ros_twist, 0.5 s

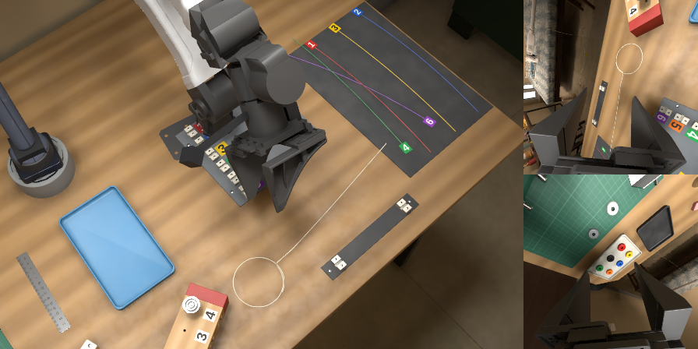R 342 -315 121, 36 11 -93, 31 92 23, 75. L 282 267 129, 67 -4 -74, -73 -18 -66, 75. Camera 592 84 924, -39 23 -89, 51 86 0

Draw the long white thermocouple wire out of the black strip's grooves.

finished: true
